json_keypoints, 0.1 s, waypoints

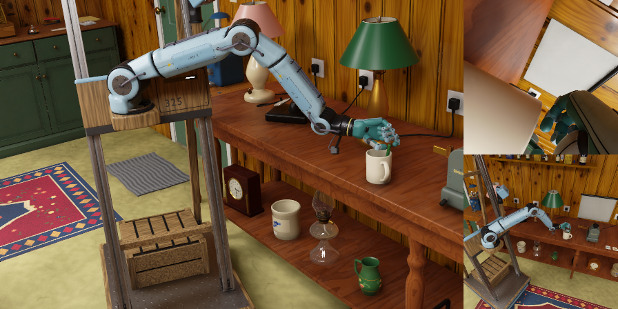R 679 672 884, 97 17 -19, -17 99 0, 13, tips 17 27 106, 18 67 108, 6 44 74, -10 39 65, -21 40 59. Camera 2133 -206 1576, -90 23 -38, 28 96 -8
{"arm": {"points": [562.8, 651.7, 906.7, 681.7, 655.6, 883.9, 676.0, 688.2, 883.9], "thumb": [17.1, 27.1, 106.4], "index": [17.8, 66.8, 108.0], "middle": [6.3, 43.7, 73.8], "ring": [-9.6, 39.4, 64.9], "little": [-21.4, 39.6, 58.8]}}

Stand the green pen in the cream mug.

{"arm": {"points": [539.8, 643.1, 926.0, 658.8, 646.1, 903.2, 653.3, 678.9, 903.2], "thumb": [17.2, 26.8, 106.6], "index": [17.8, 66.7, 108.0], "middle": [6.3, 43.9, 73.3], "ring": [-9.7, 39.4, 65.1], "little": [-21.3, 39.7, 58.8]}}
